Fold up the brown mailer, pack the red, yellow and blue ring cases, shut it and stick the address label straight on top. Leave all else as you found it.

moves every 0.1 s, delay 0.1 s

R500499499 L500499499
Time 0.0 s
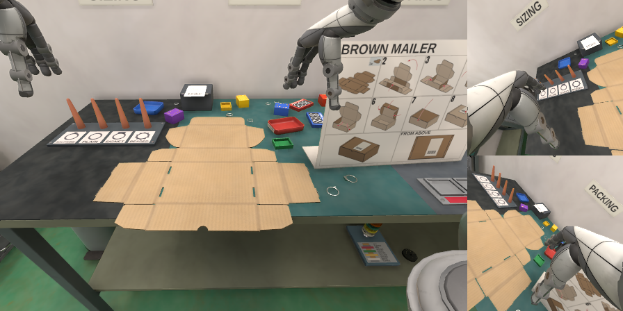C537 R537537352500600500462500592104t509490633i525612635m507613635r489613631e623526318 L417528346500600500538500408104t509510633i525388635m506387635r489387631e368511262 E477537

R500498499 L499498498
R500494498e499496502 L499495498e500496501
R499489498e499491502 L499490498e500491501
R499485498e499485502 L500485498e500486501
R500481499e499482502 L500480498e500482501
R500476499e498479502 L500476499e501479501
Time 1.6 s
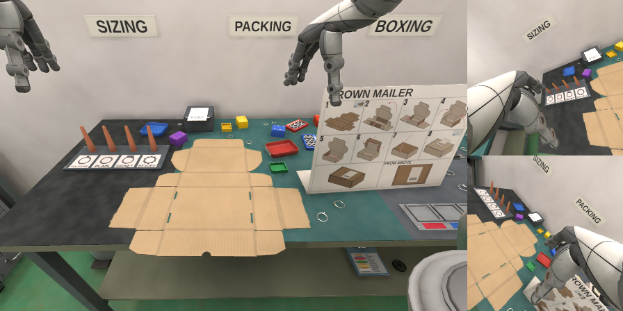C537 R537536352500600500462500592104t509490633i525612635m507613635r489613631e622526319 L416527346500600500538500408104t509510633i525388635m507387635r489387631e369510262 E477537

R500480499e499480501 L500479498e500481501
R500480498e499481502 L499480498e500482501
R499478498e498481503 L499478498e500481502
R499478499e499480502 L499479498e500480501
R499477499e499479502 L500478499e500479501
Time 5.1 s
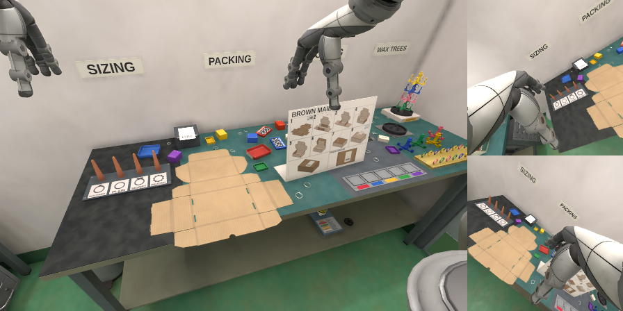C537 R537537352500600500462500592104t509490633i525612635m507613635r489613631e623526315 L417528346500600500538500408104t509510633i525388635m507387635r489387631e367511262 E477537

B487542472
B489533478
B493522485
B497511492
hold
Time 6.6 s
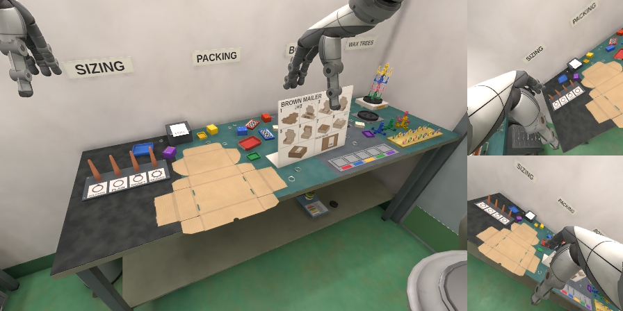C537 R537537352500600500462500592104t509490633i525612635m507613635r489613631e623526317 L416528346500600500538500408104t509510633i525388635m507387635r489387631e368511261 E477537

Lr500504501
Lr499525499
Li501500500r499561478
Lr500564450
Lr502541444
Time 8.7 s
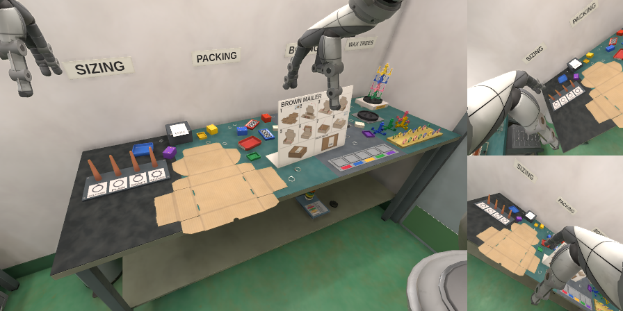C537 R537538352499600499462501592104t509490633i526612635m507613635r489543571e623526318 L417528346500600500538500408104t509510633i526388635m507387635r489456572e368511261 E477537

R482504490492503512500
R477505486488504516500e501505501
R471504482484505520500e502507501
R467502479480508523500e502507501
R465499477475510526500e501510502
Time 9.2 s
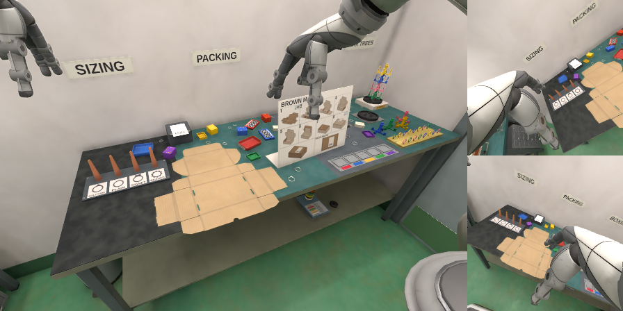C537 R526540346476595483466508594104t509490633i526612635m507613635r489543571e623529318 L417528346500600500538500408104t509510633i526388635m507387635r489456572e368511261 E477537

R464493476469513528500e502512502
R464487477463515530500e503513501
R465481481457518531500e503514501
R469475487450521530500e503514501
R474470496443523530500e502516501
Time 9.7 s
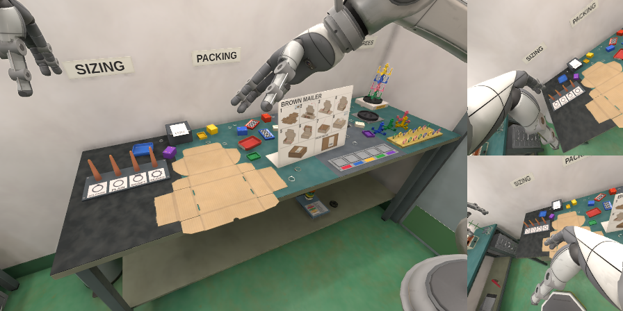C537 R505534333429550451476548584104t509490633i526612635m507613635r489543571e625534318 L417528346500600500538500408104t509510633i526388635m506387635r489456572e368511261 E477537

R480468509438524529500e504518500
R487470523432525528500
R494473535428526527500
R501476543424524526500
R506478547422522526500
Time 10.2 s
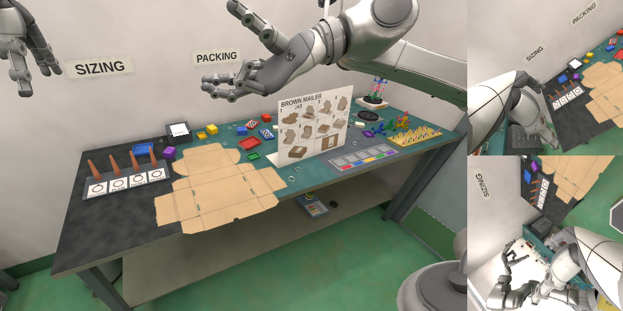C537 R495515342408462486461592510104t509490633i526612635m507613635r489543571e627541317 L416528346500600500538500408104t509510633i526388635m506387635r489456572e368511261 E477537

R511484549422519527500
R514495550422518527500
R516510549422517527500
R518525548423517526500
R519543546423518525500
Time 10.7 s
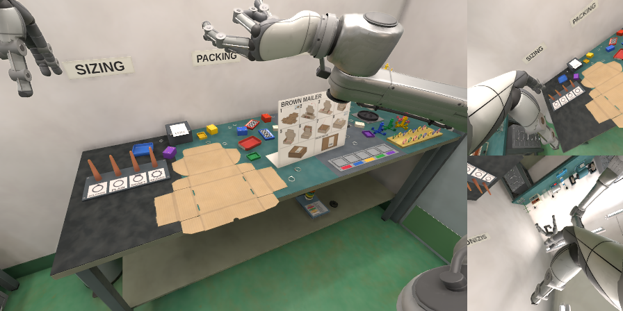C537 R502511372439473575421515441104t509490633i526612635m506613635r489543571e628545317 L417528346500600500538500408104t509510633i526388635m507387635r489456572e368511261 E477537

R520562543423521524500
R521577534425525521500
R521586523429527518500e498506502
R521586509434528514500e499505502
R521583497440528511500e498506502
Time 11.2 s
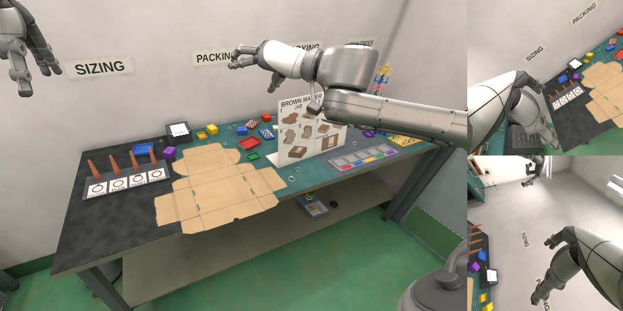C537 R514548392464564568422439516104t509490633i526612635m506613635r489543571e629550316 L417528346500600500538500408104t509510633i526388635m506387635r489456572e368511261 E477537

R520576486447527507500
R519567480454525503500
R517555477461523500500
R516547477468520498500
R515539478474516497500
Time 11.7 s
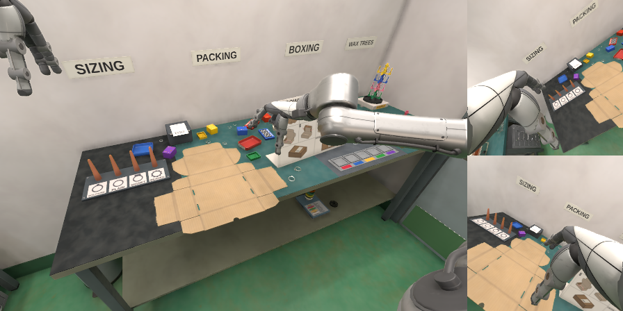C537 R524587384470595505456482588104t509490633i526612635m506613635r489543571e629551316 L417528345500600500538500408104t509510633i526388635m507387635r489456572e368510261 E477537

R513531481481512496500
R509522486487508497500
R504511492493504498500
R501502497
R500499498
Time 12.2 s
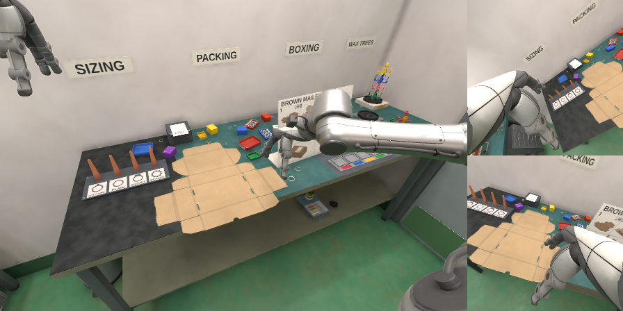C537 R530602375472594480474513596104t509490633i526612635m506613635r489543571e629552316 L416528345500600500538500408104t509510633i526388635m506387635r489456572e368510261 E477537

hold
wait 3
R499498498
hold
R499498498
hold
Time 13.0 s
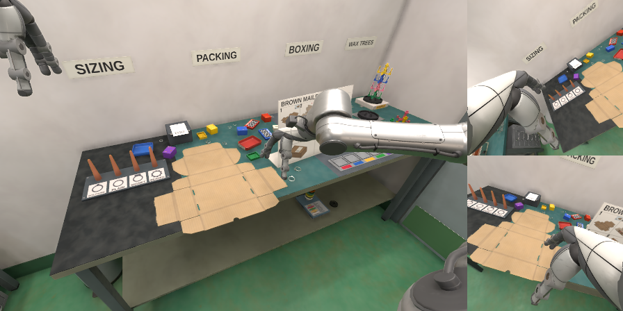C537 R530602375473594480474513596104t509490633i526612635m506613635r489543571e629552316 L417528345500600500538500408104t509510633i526388635m507387635r489456572e368510261 E477537

hold
R500506507 L504521506500501497500
R500514516 L508542513499502495500
R499519521 L509554519499503493500
R499518521 L510554519499503493500
R499517520 L511553517499502493500e497531513
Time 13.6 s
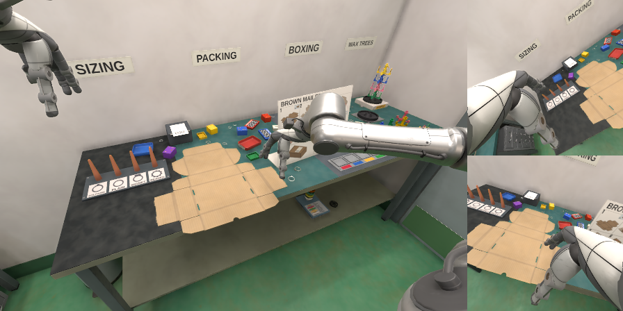C537 R530607380473594479474514596104t509490633i526612635m506613635r489543571e627557319 L419542351506600498536497407104t509510633i526388635m507387635r489456572e367518265 E477537

R500516518 L511551515499502493500e499530513
R500517518 L510551516499503493500e500534514
R500517519 L510552517499503493500e501536514
R499517520 L510553518500502493500e502534512
R499517520 L510553517500502493500e504535512
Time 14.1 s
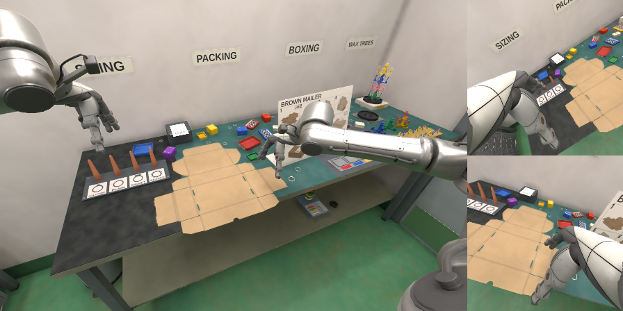C537 R530617391473594479474514596104t509490633i526612635m506613635r489543571e623565323 L426570360517598495531489405104t509510633i526388635m507387635r489456572e366535272 E477537

R500517520 L509553517499502494500
R500517520 L510552517499502494500
R500517520 L511553517500502493500
R499517519 L510552517500502493500
R499517519 L509552517500502493500
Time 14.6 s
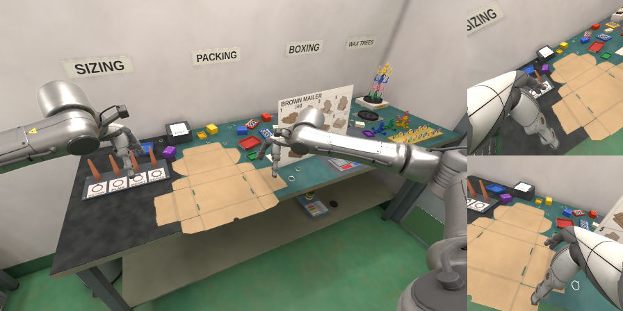C537 R530626402473594479474514596104t509490633i526612635m506613635r489543571e617573327 L432597370528595492525484405104t509510633i526388635m507387635r489456572e369553277 E477537

R500517519 L509552518500503493500e515535511
R500517520 L510553518500502493500e517533511
R500516520501500499500 L510552518500502494500
R500517520 L510553517499502494500
R499515518 L509548517500502494500
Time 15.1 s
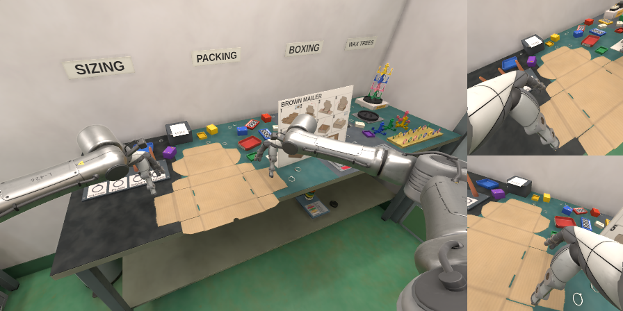C537 R530636413473594479474514596104t509490633i526612635m506613635r489543571e610579332 L438626379539591488518479404104t509510633i526388635m507387635r489456572e377571283 E477537

R499509511 L506530510500501496500
R500503503 L502511503
hold
hold
hold
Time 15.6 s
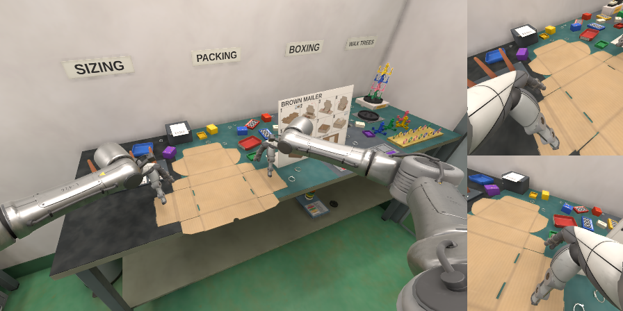C537 R530641419474594480474513596104t509490633i526612635m506613635r489543571e605582334 L441639384544589486515477404104t509510633i526388635m507387635r489456572e383580285 E477537

hold
L499499499
R499499499 L499498498
hold
hold
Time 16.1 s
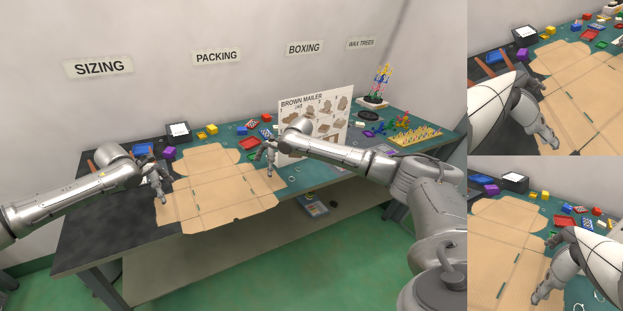C537 R530641419474594480474513596104t509490633i526612635m506613635r489543571e605582334 L441639384544589486515478404104t509510633i526388635m507387635r489456572e383580285 E477537

R500498499
hold
R500503499 L500504499
R499513498 L500512499
R498520498 L499520498
R499522498 L499523498
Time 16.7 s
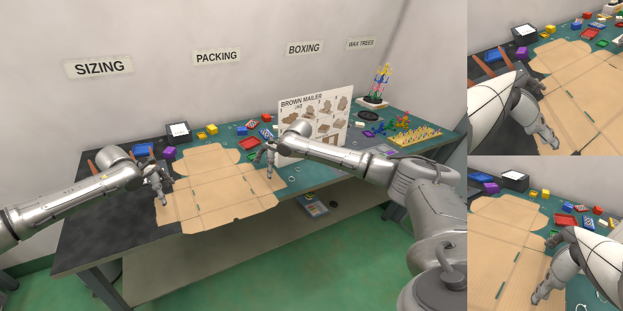C537 R530646419474594480474513596104t509490633i526612635m506613635r489543571e604585333 L441644384544589486515477404104t509510633i526388635m507387635r489456572e384583285 E477537

R500517494 L501517494
R502508488 L505508487e498505496
R504500483 L508501481e493503492
R505500481 L509500479e493504492
R505500482m500497501 L509500479m500503501e494505492
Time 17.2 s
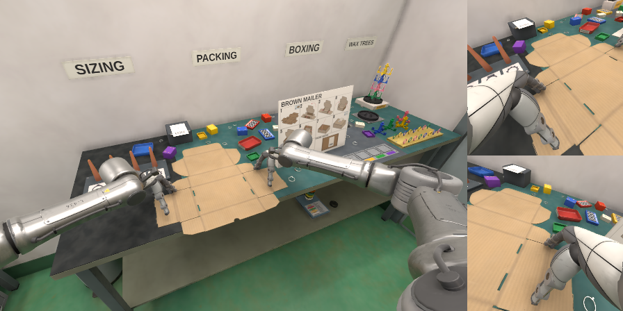C537 R531650414474594480474513596104t509490633i526612635m507615635r489543571e606587331 L443648379544589487515478404104t509510633i526388635m507385635r489456572e383586283 E477537

R505500483 L508500480e494504492
R504500483m500496501 L508500480e494504492
R504500482m500495501 L508500479m500503501e494504492
R504500485m500494501 L506500483m500503500e496503494
L503500490e499502498
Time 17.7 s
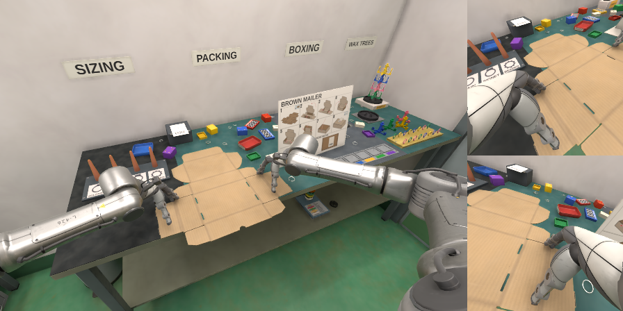C537 R534650407474595481474512596104t509490633i526612635m507615635r489543571e613586326 L447648370544589487516479404104t509510633i526388635m507387635r489456572e379588278 E477537

Rm500495501 Le501500501
hold
Rm500496501
R498494501 L498494501
R496483507 L494484505m501501501
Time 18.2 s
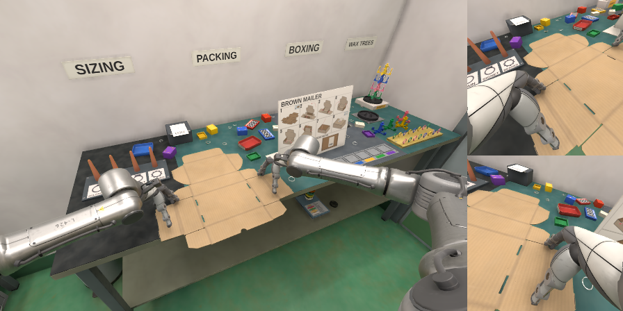C537 R534650406474594480474513596104t509490633i526612635m507612635r489543571e614586325 L447648369544589487515478404104t509510633i526388635m507388635r489456572e378588277 E477537

R492476504500499499500m500499500 L491475511501498498500m500500501
R485477491502496498500m500503499 L491474516504496495500m500499500
R478484477504494497500 L490479521506493492500
R472491469505493496500 L488484528508491490500
R468497467505492495500m500501500 L488489532509489489500m500499500e508511502
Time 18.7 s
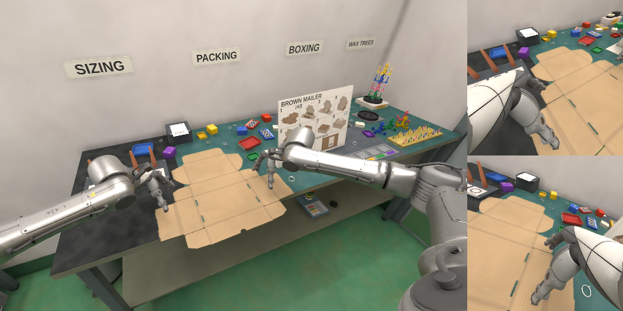C537 R527641402478596482469510595104t509490633i526612635m507612635r489543571e613583327 L444638377552585495521482404104t509510633i526388635m507388635r489456572e377585277 E477537

R467499467504492495500 L488491534509489489500
R467499467504491495500 L488491535510489489500
R467499467505491495500 L488491534510489489500
R467502467507494495500 L484492534510489489500
R465507465510499496500e478529502 L476494535511490489500
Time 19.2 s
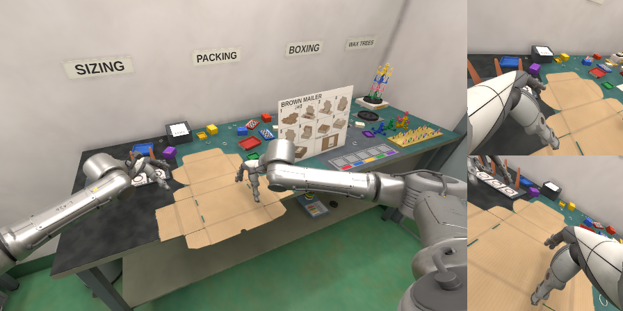C537 R511641386489599489456505590104t509490633i526612635m507613635r489543571e609589328 L438633397566572519536491407104t509510633i526388635m507387635r489456572e382591279 E477537

R463512465513503496500e472537500 L469495535511491490500
R462513465515504496500 L466495535511491490500
R470514472512503497500 L472495528509492492500
R485516485506502499500 L486498513
R497514494505500502500 L497498502502498500500
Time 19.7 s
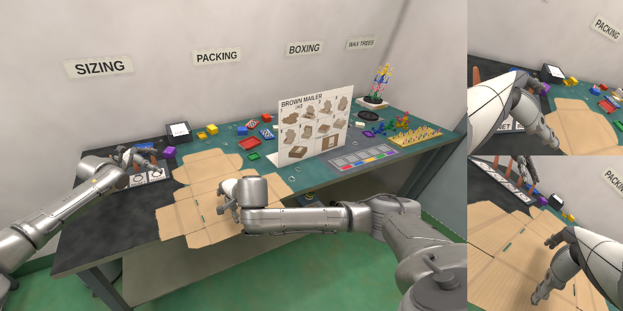C537 R495648371496599511460488591104t509490633i526612635m507613635r489543571e596606327 L424630415573556539547499412104t509510633i526388635m507387635r489456572e390594284 E477537

R502508495510500504500
R503503493514500506500
R503501493516500507500
R503501493516500507500e510516477
R502502494516500508500e509516477
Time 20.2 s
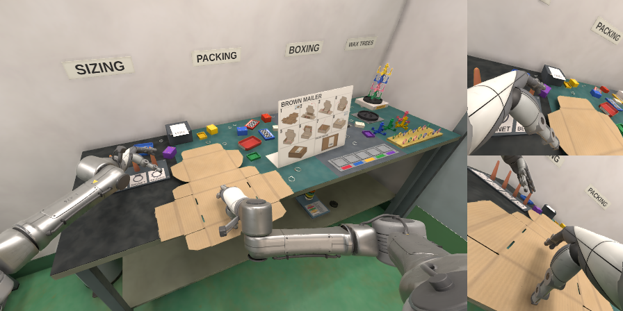C537 R495650369486593534463464585104t509490633i526612635m507613635r489543571e599616316 L424630415572556540548500412104t509510633i526388635m507387635r489456572e390595284 E477537

R502502494516500508500
R503503494516500507500
R503502494517500507500
R502502494517500507500
R501503495513499506500
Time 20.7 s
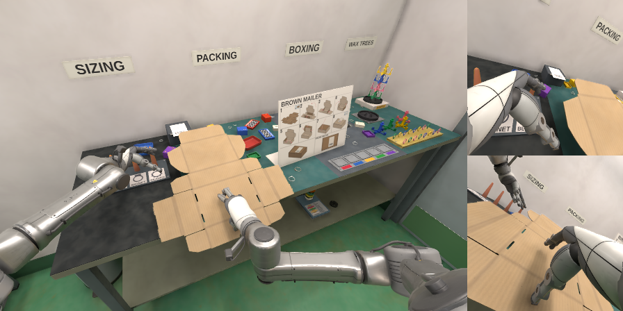C537 R496650368476579556468439573104t509490633i526612635m507613635r489543571e602623306 L424629415572556540548500412104t509510633i526388635m507387635r489456572e390594284 E477537

hold
R500501500502500501500
hold
hold
hold
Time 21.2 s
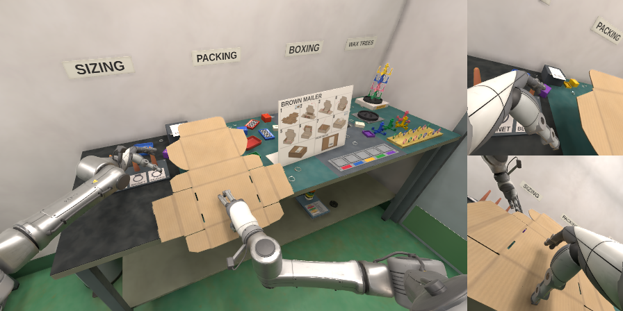C537 R496651367473573562470432567104t509490633i526612635m507613635r489543571e603626301 L424629415572556540548500412104t509510633i526388635m507387635r489456572e390594284 E477537

L501499498
L502499497
hold
hold
hold
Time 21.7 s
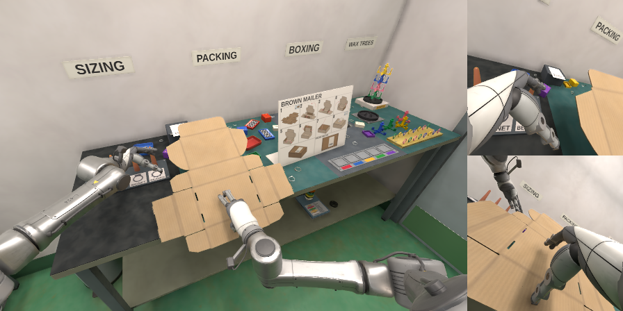C537 R496651367473573562470432567104t509490633i526612635m507613635r489543571e603626301 L424629415572556540548500412104t509510633i526388635m507387635r489456572e390595284 E477537

L512514497
L525529496
L533536496
L534532497
L535526499
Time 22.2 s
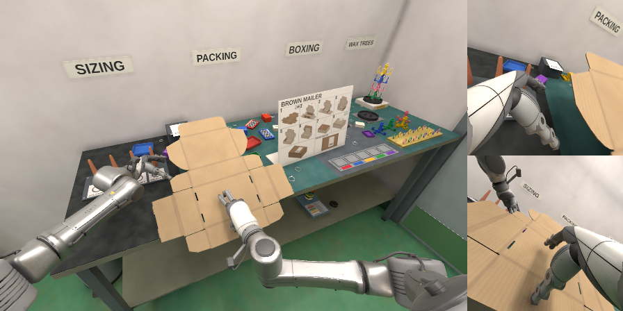C537 R496651367473573562470432567104t509490633i526612635m507613635r489543571e603626301 L434641414572556540548500412104t509510633i526388635m507387635r489456572e397602284 E477537

L537519501e532514506
L535510502e529509507
R500499500499500500500 L529504501
R499498501494500497500 L517500499
R498497503488500494500e497489520
